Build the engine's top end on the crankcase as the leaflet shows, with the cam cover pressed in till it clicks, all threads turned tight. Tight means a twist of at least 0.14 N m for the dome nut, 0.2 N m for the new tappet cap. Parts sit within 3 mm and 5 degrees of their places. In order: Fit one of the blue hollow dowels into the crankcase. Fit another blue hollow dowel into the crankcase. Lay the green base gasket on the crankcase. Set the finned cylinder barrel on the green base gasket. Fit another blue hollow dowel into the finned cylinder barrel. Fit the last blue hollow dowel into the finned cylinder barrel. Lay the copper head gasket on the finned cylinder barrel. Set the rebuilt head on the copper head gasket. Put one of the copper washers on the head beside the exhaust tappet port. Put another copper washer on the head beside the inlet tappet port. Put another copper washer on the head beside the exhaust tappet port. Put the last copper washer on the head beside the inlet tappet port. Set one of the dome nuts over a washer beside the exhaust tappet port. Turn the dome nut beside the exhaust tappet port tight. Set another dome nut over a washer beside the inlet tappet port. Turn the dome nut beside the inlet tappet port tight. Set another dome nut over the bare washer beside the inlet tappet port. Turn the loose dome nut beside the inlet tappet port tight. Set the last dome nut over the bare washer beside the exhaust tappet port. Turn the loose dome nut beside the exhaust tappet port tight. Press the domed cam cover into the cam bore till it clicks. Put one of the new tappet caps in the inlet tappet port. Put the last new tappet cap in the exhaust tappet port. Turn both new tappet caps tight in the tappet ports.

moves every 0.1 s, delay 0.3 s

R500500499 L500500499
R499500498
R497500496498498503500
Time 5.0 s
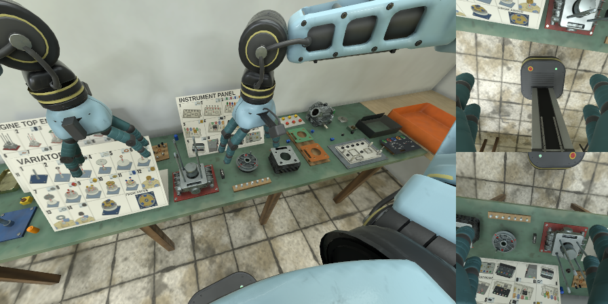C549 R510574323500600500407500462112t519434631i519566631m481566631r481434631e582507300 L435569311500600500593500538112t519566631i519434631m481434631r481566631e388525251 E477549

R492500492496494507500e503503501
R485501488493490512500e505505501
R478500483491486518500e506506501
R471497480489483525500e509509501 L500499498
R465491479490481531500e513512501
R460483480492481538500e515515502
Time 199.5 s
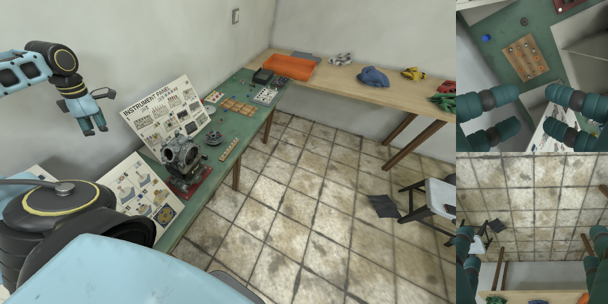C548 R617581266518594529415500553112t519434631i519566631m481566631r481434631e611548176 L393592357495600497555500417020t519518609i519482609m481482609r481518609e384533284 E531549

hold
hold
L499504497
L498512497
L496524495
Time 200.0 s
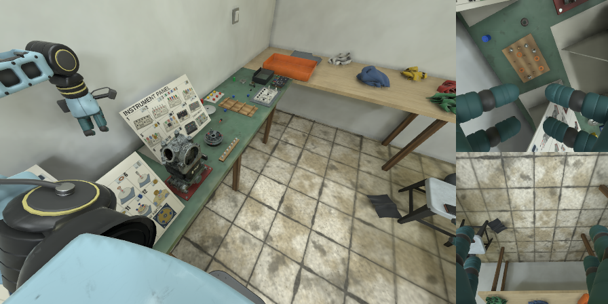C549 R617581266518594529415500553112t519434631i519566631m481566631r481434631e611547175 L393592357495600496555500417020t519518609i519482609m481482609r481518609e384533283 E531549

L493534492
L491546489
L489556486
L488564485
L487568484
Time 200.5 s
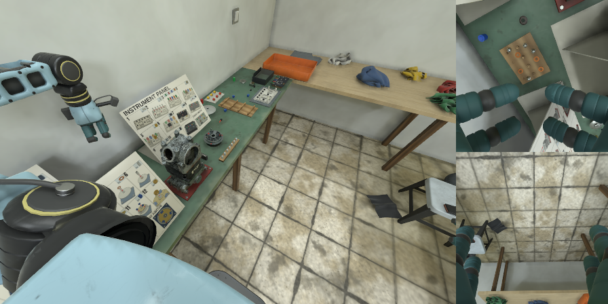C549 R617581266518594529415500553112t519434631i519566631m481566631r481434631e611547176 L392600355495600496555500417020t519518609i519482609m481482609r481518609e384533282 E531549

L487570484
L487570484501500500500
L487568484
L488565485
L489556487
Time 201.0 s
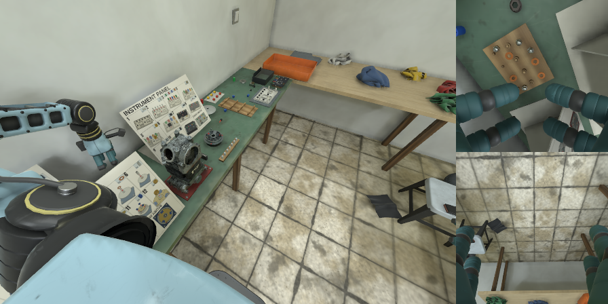C549 R617581266518594529415500553112t519434631i519566631m481566631r481434631e611547176 L387628350495600496555499417021t519518609i519482609m481482609r481518609e384536285 E531549

L491546489
L493533492
L496522494
L498511497
L499504498
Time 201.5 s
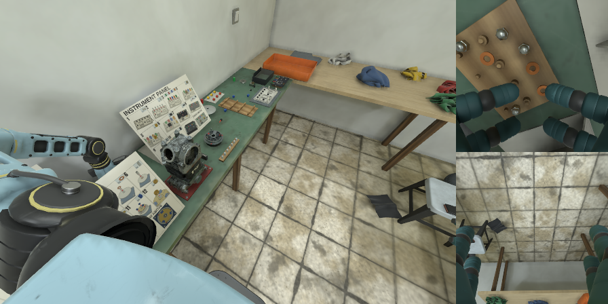C549 R617581266518594529415500553112t519434631i519566631m481566631r481434631e611547176 L382656344495600496555499417021t519518609i519482609m481482609r481518609e386544294 E531549

hold
hold
L500503499
L500508500
L500514500501499500500
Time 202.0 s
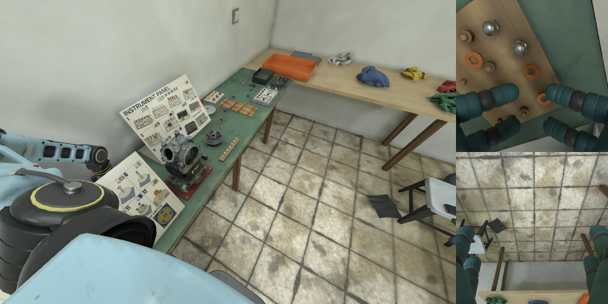C549 R617581266518594529415500553112t519434631i519566631m481566631r481434631e611547176 L380662343495600496555500417021t519518609i519482609m481482609r481518609e387547297 E531549

L500517500
L500516499
L500514499
L500510499
L500506499
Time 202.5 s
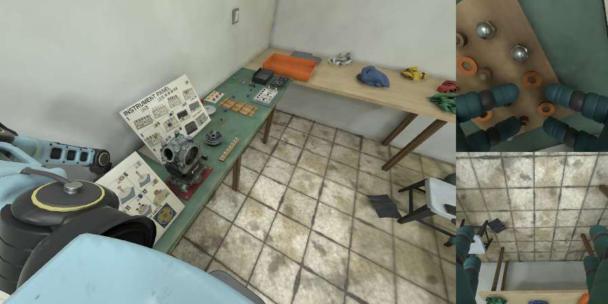C549 R617581266518594529415500553112t519434631i519566631m481566631r481434631e611547176 L380667343495600497556500417021t519518609i519482609m481482609r481518609e388550299 E531549

L500503499
hold
hold
Lt500501501i500500501
hold
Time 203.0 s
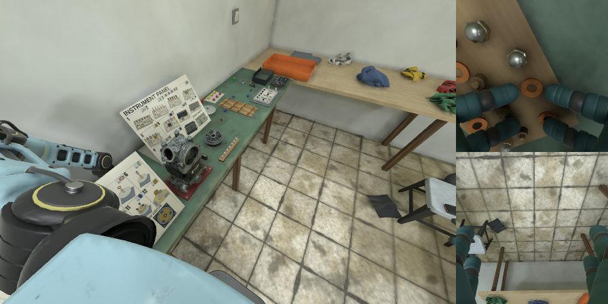C549 R617581266518594529415500553112t519434631i519566631m481566631r481434631e611547176 L380670343495600498556501417020t518518608i519481608m481482609r481518609e389552302 E531549

Lt500496501i500504501m500505500r500496501
hold
Lt500496501i500504501r500495501
Lt500496500i500504500m500505500r500495500
Lt500496500i500504500m500505500r500495500
Lt500496500i500504500m500505500r500495500
Lt500496501i500504501m500505500r500496501
Lt500501501i500499501m500505500r500496501
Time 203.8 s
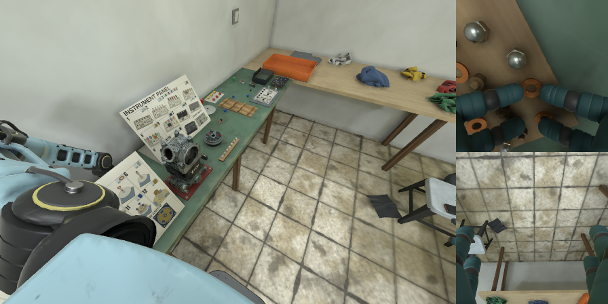C549 R617581266518594529415500553112t519434631i519566631m481566631r481434631e611547176 L380670343495600498556501417010t518513608i519486608m481487609r481512609e389552302 E531549

Lm500505500r500495500
Lt500499499i500502499m500501499r500499499
Lt500497499i500504498m500502498r500498498
Lt500497499m500502497
Lr500498498
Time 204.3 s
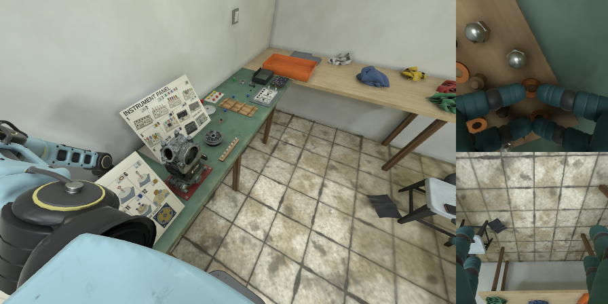C549 R617581266518594529415500553112t519434631i519566631m481566631r481434631e611547176 L380670343495600498556501417008t518511609i519487609m481493609r481507609e389552302 E531549

L499501499
L499499500
L500494500
L501489500499501501500
L502483501500502500500i500505498
L504479502500502500500
L505475503500503500500i500505497
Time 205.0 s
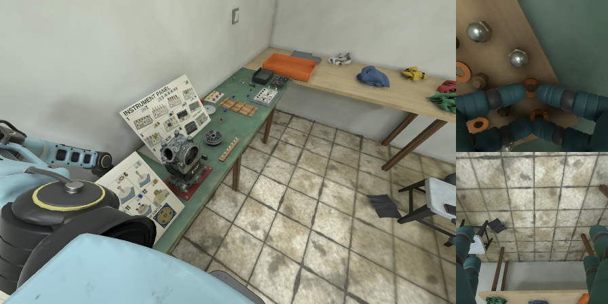C549 R617581266518594529415500553112t519434631i519566631m481566631r481434631e611547175 L380669343495600497556500417007t518511609i519487609m481494608r481507608e389552301 E531549

L507472505499504500500e494490486
L508469507499506499500
L510467508499507499500
L512466509499508499500
L513466509500508499500
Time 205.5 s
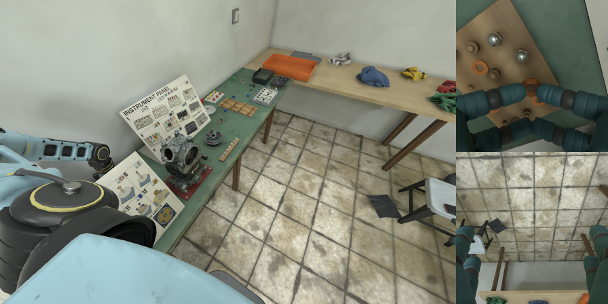C549 R617581266518594529415500553112t519434631i519566631m481566631r481434631e611547176 L383659345495600497552500415007t518511609i519487609m481494608r481507608e387547297 E531549

L513466510500508499500
L513466511499509499500
L513466511499509499500
L513467511499509499500
L513467511499509499500
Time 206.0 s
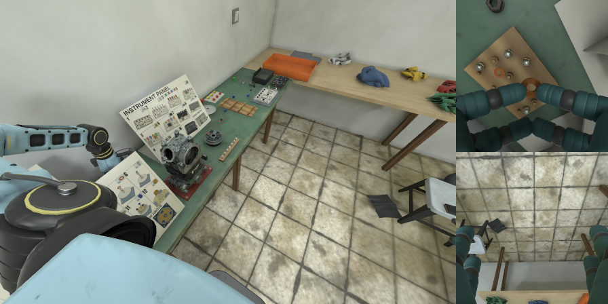C549 R617581266518594529415500553112t519434631i519566631m481566631r481434631e611547176 L388644349495600497541499409007t518511609i519487609m481494608r481507608e385542291 E531549

L514467511499509499500
L514467511499509499500
L514467511499509499500
L515468511499509499500
L516469511499509499500
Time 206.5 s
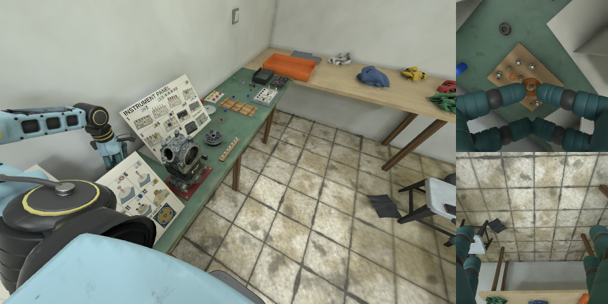C549 R617581266518594529415500553112t519434631i519566631m481566631r481434631e611547176 L394629355496600496528498404007t518511609i519487609m481494608r481507608e385540289 E531549

L518470511499509499500
L519471510500509499500
L522472508500509499500
L524475506500508500500
L527478505500508500500
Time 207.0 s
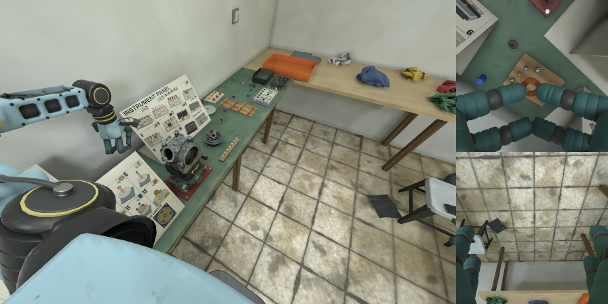C549 R617581266518594529415500553112t519434631i519566631m481566631r481434631e611547176 L401615360497600496514496401007t518511609i519487609m481494608r481507608e385540290 E531549

L530481503501507500500
L532485501501507500500
L534489499501506501500
L533494497501506501500
L533497496502505501500
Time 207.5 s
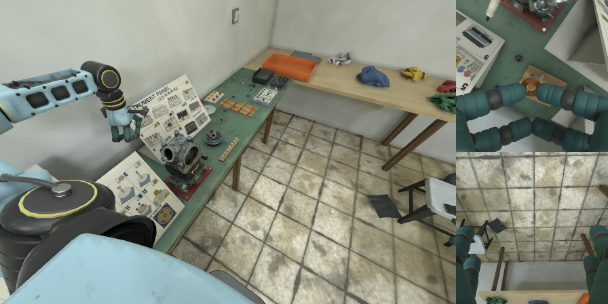C549 R617581266518594529415500553112t519434631i519566631m481566631r481434631e611547176 L413605363496600497502497400007t518511609i519487609m481494608r481507608e386541293 E531549

L530500495502505500500
L526501495502504500500
L521502495501503500500
L517503495501502500500
L512503496501502500500
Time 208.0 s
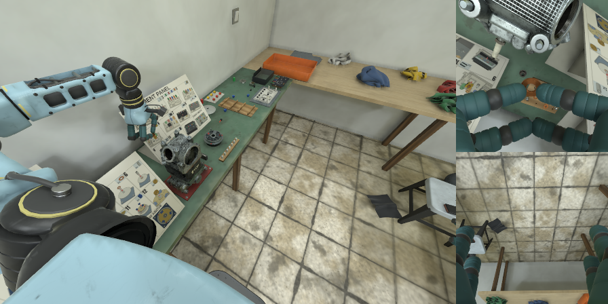C549 R617581266518594529415500553112t519434631i519566631m481566631r481434631e611547176 L427603362494600500493499400007t518511609i519487609m481494608r481507608e387543298 E531549

L508502497
L504501497
hold
hold
hold
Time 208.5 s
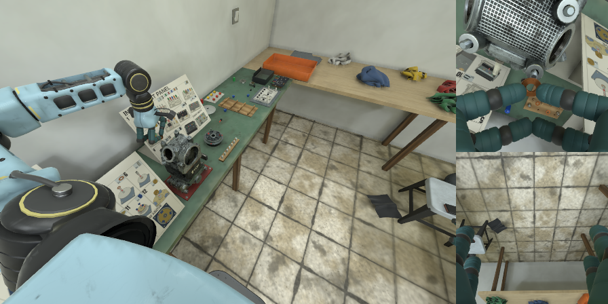C549 R617581266518594529415500553112t519434631i519566631m481566631r481434631e611547175 L433604360494600501490501401007t518511609i519487609m481494608r481507608e388545300 E531549

L500501499
L500502499
L500504498
L500506498
L500507498
L500507498
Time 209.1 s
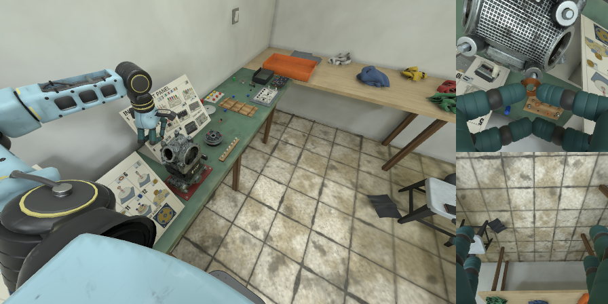C549 R617581266518594529415500553112t519434631i519566631m481566631r481434631e611547176 L434605360494600501490501401007t518511609i519487609m481494608r481507608e389545300 E531549

L500507498
L500506499
L499505499
hold
L500501499
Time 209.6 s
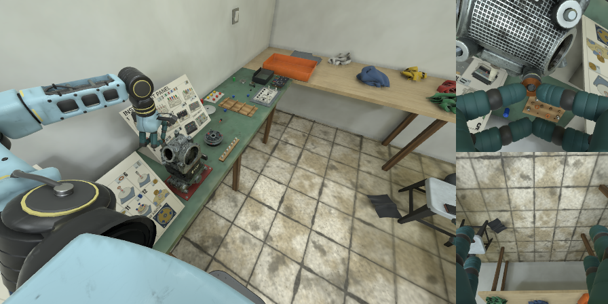C549 R617581266518594529415500553112t519434631i519566631m481566631r481434631e611547175 L434608360494600501490501401007t518511609i519487609m481494608r481507608e389545300 E531549

L500500499
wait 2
Lt500499499i500503498m500501499r500499499
Lt500501500i500501500m500501500r500501500
Lt500502500i500498500m500498500r500502500
Lt500504500i500495500m500495500r500504500
Lt500507500i500491500m500489500r500510500
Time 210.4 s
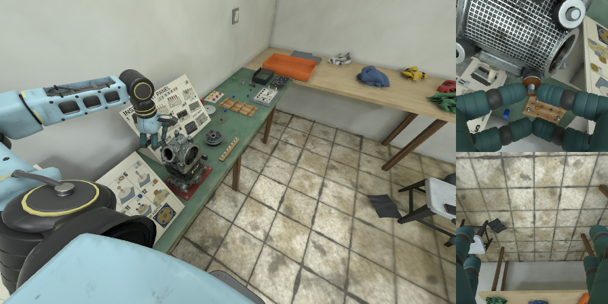C549 R617581266518594529415500553112t519434631i519566631m481566631r481434631e611547176 L434609360494600501490501401007t518511609i519487609m481494608r481507608e389545300 E531549

Li500495500
Lm500492501r500508501
hold
L500498499
L500496499
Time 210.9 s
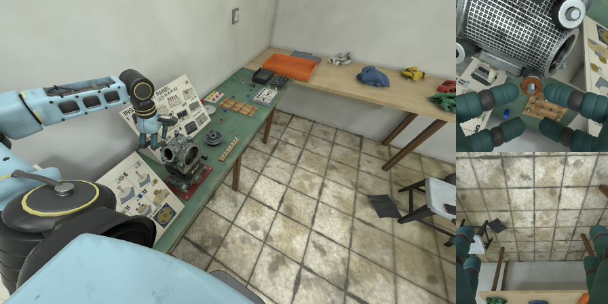C549 R617581266518594529415500553112t519434631i519566631m481566631r481434631e611547176 L434609360494600501490501401021t518518609i519481609m481484608r481517608e389545300 E531549

L500489499
L500480499
L499475499e500504501
L500476499e500505501
L500483499e501503502
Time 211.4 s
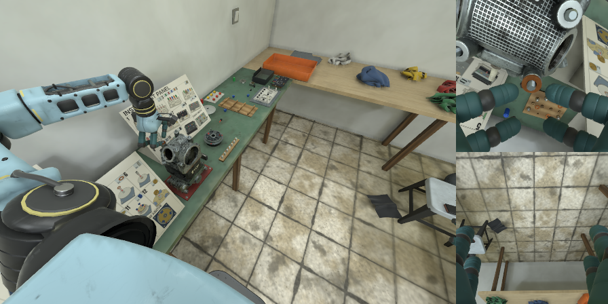C549 R617581266518594529415500553112t519434631i519566631m481566631r481434631e611547175 L434607360494600501490501401021t518519609i519481609m481482609r481518609e389545300 E531549

hold
hold
hold
L494499500500499500500
L487500501500497500500
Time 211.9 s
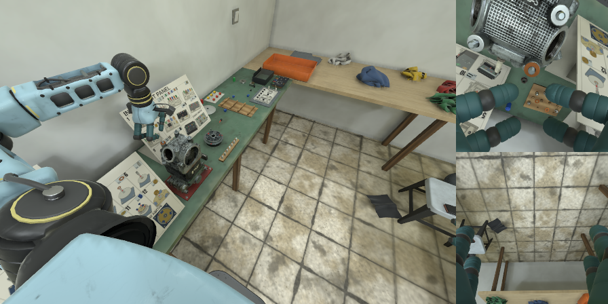C549 R617581266518594529415500553112t519434631i519566631m481566631r481434631e611547175 L434600360494600501490501401021t518519609i519481609m481482609r481518609e388546300 E531549

L477502504500495499500
L468506506500493498500
L457511507500490497500
L450517507500487497500
L447526504500484497500
L447534499501482498500
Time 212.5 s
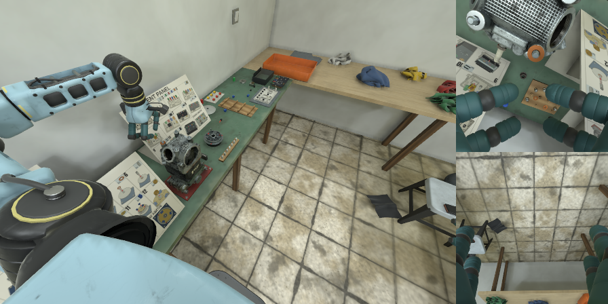C549 R617581266518594529415500553112t519434631i519566631m481566631r481434631e611548175 L427600361495600500495500400021t518519609i519481609m481482609r481518609e387544297 E531549

L452543491501481498500
L458549484502481498500
L464554477502481498500
L469556472502482499500
L473558469502483499500
